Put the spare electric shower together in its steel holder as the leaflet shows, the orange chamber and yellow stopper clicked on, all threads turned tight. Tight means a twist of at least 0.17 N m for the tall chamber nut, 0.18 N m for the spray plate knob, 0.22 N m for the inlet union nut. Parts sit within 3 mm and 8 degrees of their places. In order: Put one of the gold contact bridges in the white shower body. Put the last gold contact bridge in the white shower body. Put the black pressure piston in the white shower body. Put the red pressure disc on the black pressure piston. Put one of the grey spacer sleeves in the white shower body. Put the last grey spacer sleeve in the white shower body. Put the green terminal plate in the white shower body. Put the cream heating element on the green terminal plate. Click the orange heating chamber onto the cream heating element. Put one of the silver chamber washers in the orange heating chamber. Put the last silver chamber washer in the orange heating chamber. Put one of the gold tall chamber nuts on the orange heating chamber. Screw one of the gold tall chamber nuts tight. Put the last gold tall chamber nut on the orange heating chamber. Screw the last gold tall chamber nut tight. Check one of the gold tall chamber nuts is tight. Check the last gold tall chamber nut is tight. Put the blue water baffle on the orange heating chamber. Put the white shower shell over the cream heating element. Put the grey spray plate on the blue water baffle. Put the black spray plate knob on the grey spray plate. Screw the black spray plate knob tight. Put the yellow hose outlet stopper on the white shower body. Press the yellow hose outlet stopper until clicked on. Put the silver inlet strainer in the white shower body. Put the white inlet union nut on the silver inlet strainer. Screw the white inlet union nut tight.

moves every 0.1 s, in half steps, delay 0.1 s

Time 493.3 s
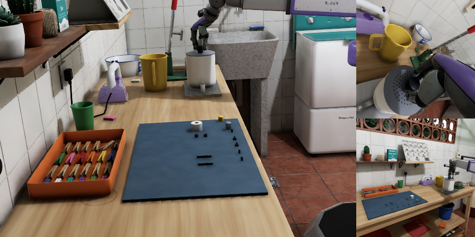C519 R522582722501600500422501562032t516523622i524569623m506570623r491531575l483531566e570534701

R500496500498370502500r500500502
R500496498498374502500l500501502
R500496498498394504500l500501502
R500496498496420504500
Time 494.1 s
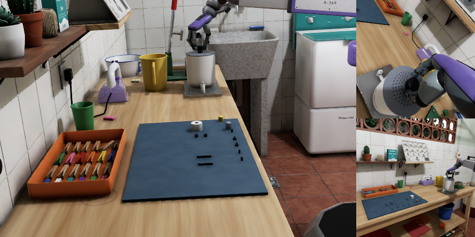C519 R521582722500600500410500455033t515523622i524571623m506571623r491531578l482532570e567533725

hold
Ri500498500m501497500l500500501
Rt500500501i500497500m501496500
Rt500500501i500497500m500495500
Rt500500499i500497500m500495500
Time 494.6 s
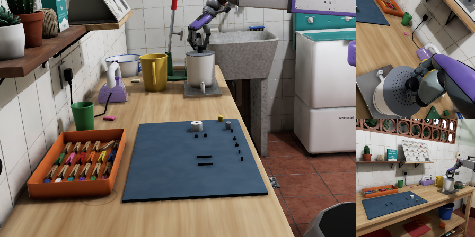C519 R521582722500600500410500456031t515523622i524569623m507568623r491531578l482532570e567533725

Rt500500499i500497500m500495500
Ri500496500m500499500
Ri500496500m500501500
Ri500496500
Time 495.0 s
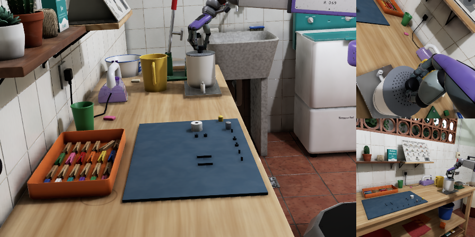C519 R521582722500600500410500456028t515522622i524565623m506566623r491531578l482532570e566533725

Rt500505499i499499500m500496499
R502498498t501512498i499496499m500493498r500499496l501500497
Rt501511498l502499496
Rt501512497i499494498m499493497r500499496
R502496498500512500500r500499496l502499496
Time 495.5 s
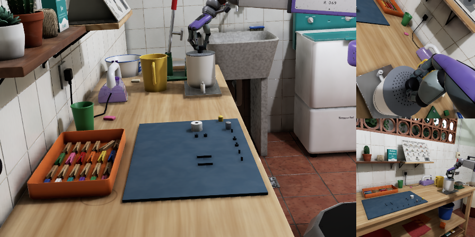C519 R521582722500600500410500456025t515525622i524565623m507564623r491531575l483531567e567533725

R500498500500536500500r500499496l501499496
R502498500502568500500r500499496l501499496
R502498500502600498500m500494498r500499496l501499496
R502496500502622500500t501513497i499494499r500499496l501500497
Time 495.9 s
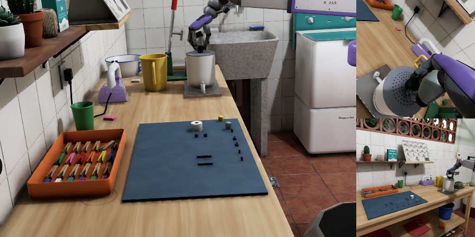C519 R521582722500600500401500485024t515525622i524565623m506564622r492529571l483530562e571534716

R502496500502628500500t502514496i499493498m500492497r500499496
R502498500502628500500t502516495i499492498m500491497r500499496l500501498
R502498500502628500500i499491498r500500496
R502496500504630500500t502516495r500500496l500501499
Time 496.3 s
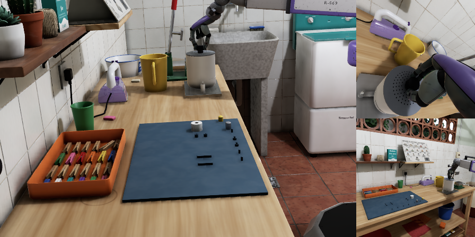C519 R522582722501600498424501566024t514526621i524564622m506564623r492528567l484530558e567533697

R502496500504630498500l500500499
R502496500502632498500
R504498498502632498500
R504496498502618498500t501508498i499496499m500495498
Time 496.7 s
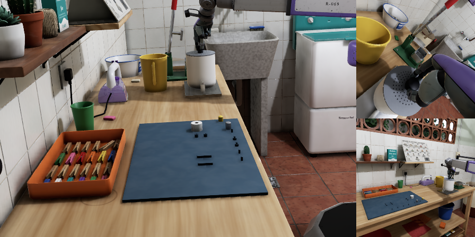C519 R522582722499600499503501600024t514525622i524564623m506564623r492528565l483531557e547533689

R502496498500592496500t501500500i500501500m500501500r500500501
Rt500499500
R502498500498494498500
R502498500498440498500t500499500i500501500m500500499
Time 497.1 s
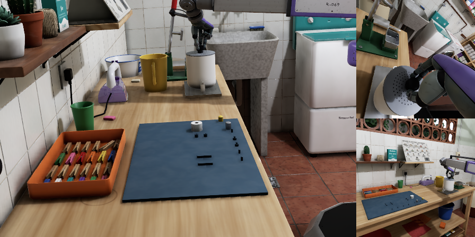C519 R522582722500600500551500586027t514524622i524566623m506566623r492528566l483531557e537533690

R502498500500402500500m500501500r500500499
R500498500500380500500t500498500i500502500m500502500
R500498498500372500500m500502500
R500498498500368502500m500501500
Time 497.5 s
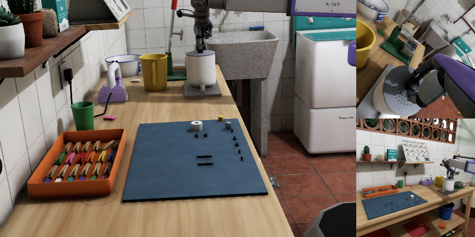C519 R522582722501600499487501599030t514522622i524567623m506568623r492528566l483531557e555533690

R500498498500370502500i500502500m500502500r500500503l500500502
R500496498500370504500t501501500i500502500m500503500r500501506l500501508
R500496498498370504500t501502500i500502500l500500506
R502496500498370504500l500500506
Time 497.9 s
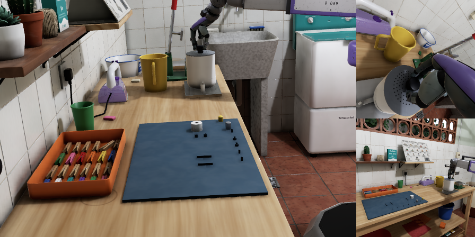C519 R521582722502600500415501553033t514522622i524570623m506570623r492529570l483531561e570533703

R500498500498370502500r499501503l499501506
R500496500498382504500t500503500i499497500m500496500r499502506l499502508
R500496498498406504500t500505500i499496500m500495500
Rt500500501i500496500m500495500
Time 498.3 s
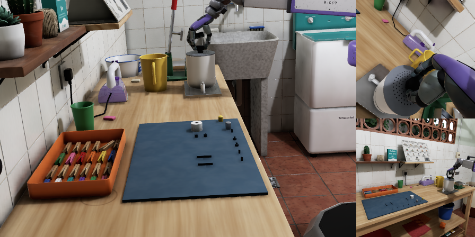C519 R521582722500600501403501474030t515524622i524569623m506569623r491531577l482532569e569533721

R500498498498506500500t500499500i500496500m500495500
R500500500498560500500i500496500m500495500
R500500500498600500500m500500499
R502498500500620500500t501510498m500497498r500500498l501500499
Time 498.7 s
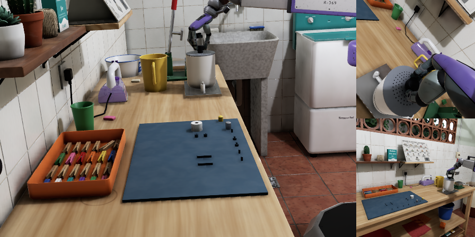C519 R521582722500600500401500485027t515523622i524565623m506565624r491531578l482532570e571534715

R502496500502628500500t501516496i499495498m499493497r500499496l501499497
R502496500502628500500t502520494i498491497m499489496l502499496
R502496502502632500500r500499496l502499496
R502496502502632500500m500489496r500499496l502500496
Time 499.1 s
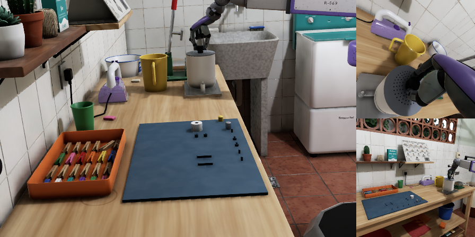C519 R522582722500600498424501565023t515527622i524565623m506566623r491530575l483531567e567534697

R504496502504632498500t501517495i499491498r500499496l501499496
R504496500504630498500r500499496l501499496
R504496500502630498500r500499496l501499496
R504494498502616498500t500509497i499496499m500495498r500500499l500500499
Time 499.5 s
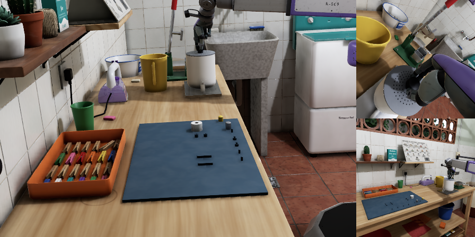C519 R522582722499600499502501600023t516526622i524564623m506565623r492529571l484530561e547534689

R504494498500594496500t500501500i499500500m499500500r500501502l500501502
Rt500499500i500501500m500501500l500500502
R502496500500494498500l500501502
R502498500500440500500t500500499i500501500m500501500
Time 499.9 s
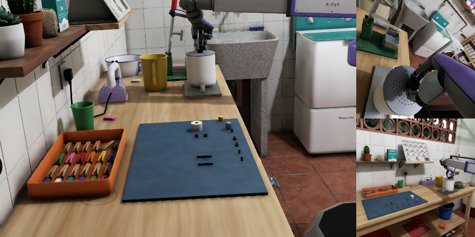C519 R522582722500600500551500586027t516524622i524566623m506567623r492530572l483530562e537533690

R502498500500402500500t500500499i500501500
R502498500500380500500t500498500i500502500m500502500
R500498498500370500500
R500498498500370502500
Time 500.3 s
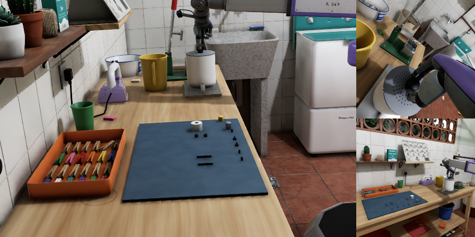C519 R522582722501600499487501599030t516523622i524567623m506568623r492530573l483531563e556534690

R500496498500370502500t500501500i500501500m500502500r500500502l500500502
R500496498500370502500i500502500m500502500r500501503l500500504
R500496498500368504500t499501500i500502500m500502500r500501503l500500505
R500496500498370504500t499501500i500502500r500501503
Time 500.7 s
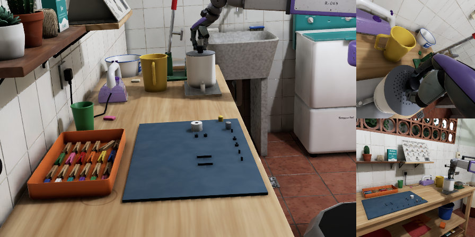C519 R522582722502600500415502553032t516523622i524569623m506570623r492531575l483531565e570534703

R500496500498370504500l499501503
R500496500498382504500
R500496500498404504500l500501502
R500496500498438502500l500501502
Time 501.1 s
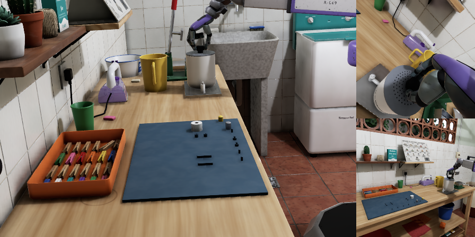C519 R522582722500600501403501474032t515524622i524571623m506571623r492531578l482532569e568534722

R500498498498470500500
hold
hold
R500498500
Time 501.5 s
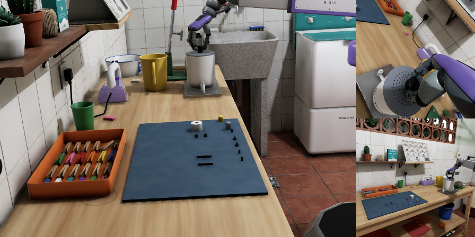C519 R522582722500600500411500455033t515523622i524571623m506571623r492531578l482532570e566533725

Rm500498500
Ri500497500m500495500
Rm500495500
Ri500497500m500495500
Ri500497500m500495500
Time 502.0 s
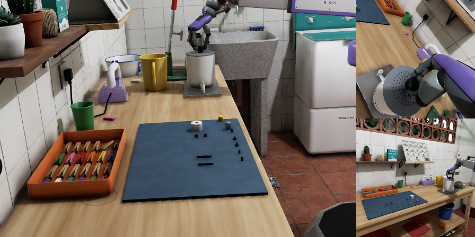C519 R521582722500600500410500456029t515523622i524568623m506566623r492531578l482532570e566533725

Ri500496500m500499500
hold
Ri500496500
Rt500505499i500499500m500496499
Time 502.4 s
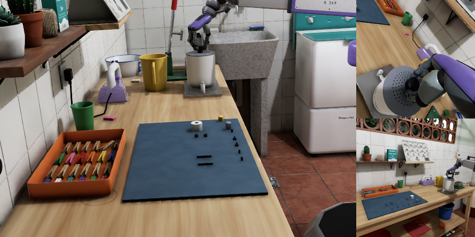C519 R521582722500600500410500455027t515523622i524565623m506566623r492531578l482532570e566533725

Rt501512497i499496499m500492497r500499497l501499498
Rt501519495i498493498m499489496r500499496l501499496
Rt501519495i498492498r500499496l502499496
R502496500500504500500i499491498m499489496r500499496l502499496
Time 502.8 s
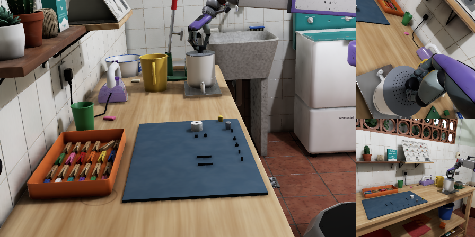C519 R521582722500600500410500455024t516525622i523564623m506564623r492531575l482531567e566534725

R500496500500524500500r500499496l501500496
R500498500500552500500t501518494r500499496l501499496
R502498500500586500500r500499496l501499496
R502498500500612500500t501519494r500499496l501500496
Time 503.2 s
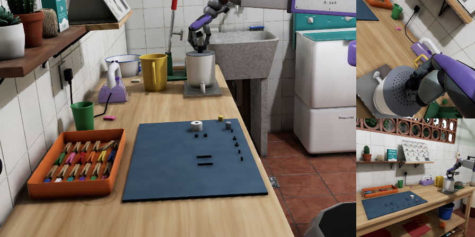C519 R521582722501600499401501486023t515525622i524564623m506564623r492529571l484530561e570534718

R502498500502624500500r500499496
R502498500502626500500r500499496
R502498500504630500500r500500496l500500498
R502498500504630500500
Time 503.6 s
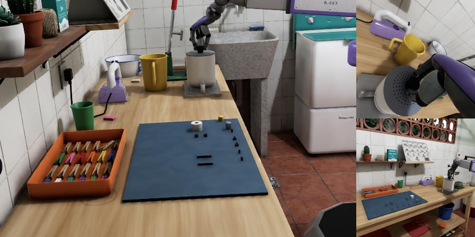C519 R521582722500600498424501565023t515525622i524564623m506564623r492528567l484531558e568534699

R504498500504630498500
R504498500502630498500r500500497
R504498500502630498500
R504498500500626498500t501514496i499494498m500492497
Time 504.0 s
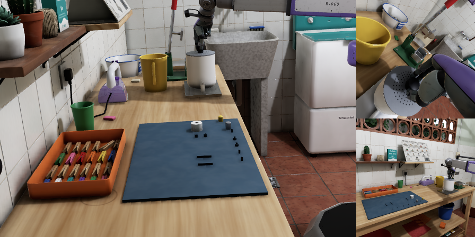C519 R522582722499600499502501600023t515525622i524564623m506564623r492528565l484530556e550534689

R504498498500606496500t500505499i500498500m500497499r500501500
R504496498500576496500t501500500i500501500m500501500r500500501
R502498498500520496500t501500500
R502498500498466498500t501499500i500501500
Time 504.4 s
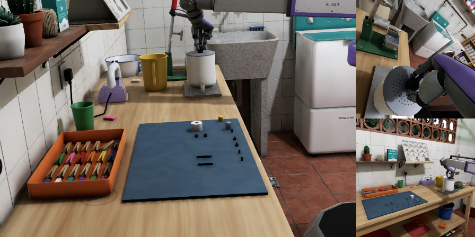C519 R522582722499600501551500586027t514524622i524565623m506566624r493528566l484530556e536533691

R502498500498418498500i500501500m500501500
R502498500500388500500t500497500i500503500m500503500
R500498498500374500500t499497500m500504500
R500498498500370502500m500502500
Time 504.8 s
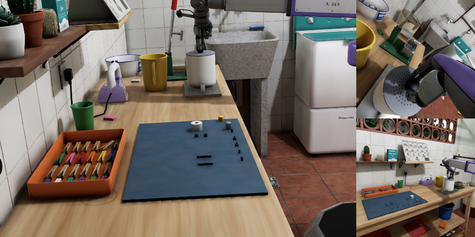C519 R522582722501600499487501599032t515521622i524568623m506568624r493528566l484530557e553534689

R500498498500370502500t500501500i500503500m500503500r499501505l500500502
R502498498500370502500t500503500r499501506l499500508
R502496498500370502500m500502499r499500506l499500507
R500496500498370504500r500501504l499501507
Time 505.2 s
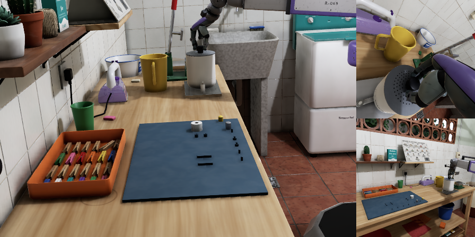C519 R522582722502600500415502553033t515523622i524571623m506571623r492529572l483530563e569534701

R500496500498370504500i499500500r500501503
R500496500498372504500t500503500i499498500m501498500r500502505l500502507
R500496498498394504500t500506500i500495500m501496500
R500496498496424502500i500495500m500496500
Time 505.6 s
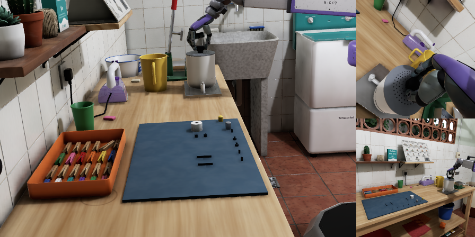C519 R522582722501600501402501482031t515524622i523570623m506570623r492531577l482532568e571533716

R500498500496478502500t500500499i500494500m500495500
R498498502498532502500t499500499i500494499m500496500
R500500500500582500500i500499500m500495500
R502500500500610498500t499505499i499498500m500499500
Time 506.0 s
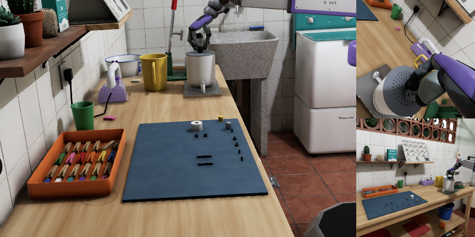C519 R521582722500600500401500486026t515524622i524565623m507565623r492531579l482532570e570534718

R502498500500624500500t502512497i499495499m499497498r500499497l500500498
R502498500502628500500t503518495i498490498m499492497r500499496l501499496
R502498500504630500500t503519494i498488497m499490496r500499496
R502496500504628500500r500499496l502499496
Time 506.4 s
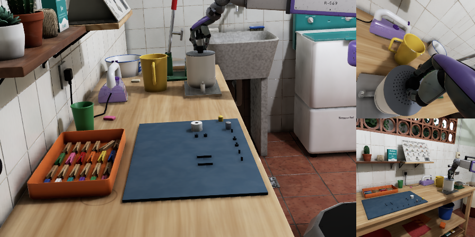C519 R522582722500600498425501566023t516526622i524565623m506565623r492530575l483531567e568534699

R502496500502628498500r500499496l502500496
R502496500502630498500r500499496l501500496
R502496500502630498500r500499496l501499496
R504496500502628498500t502514496i499492498m500494498l501500498
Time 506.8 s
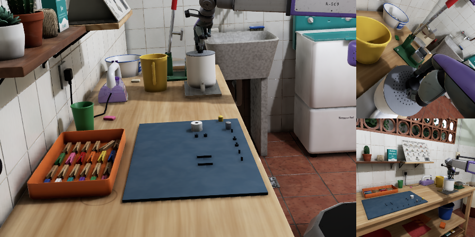C519 R522582722499600499503501600023t516526622i524564623m506565622r492529571l484531562e550534689

R504496498500604496500t501505499i500497499m500498499r500500501l500500501
R502496498500576496500t501500500i500501500m500501500r500501502
R502496500500520496500t500499500l500500502
R502496500500468498500i500501500
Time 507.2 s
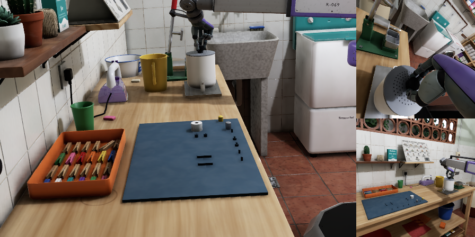C519 R522582722499600500551500586027t515524622i524566623m506566623r492530572l484531562e536534691

R502498500498418498500t501499500i500501500m500501500
R500498500498388500500t500498500i500503500m500503500
R502498500500372500500
R502498498500370502500t500498499
